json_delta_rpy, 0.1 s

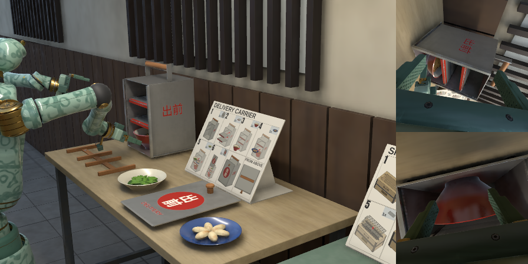R 655 -28 63, 87 0 -48, 0 100 0, 80. L 539 234 257, 88 -37 -30, 28 -13 95, 110. Base. Camera -270 -2029 680, 51 82 -26, 84 -54 -3

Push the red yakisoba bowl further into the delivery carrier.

{"right": {"position": {"x": 4.1, "y": 0.3, "z": -0.6}}}
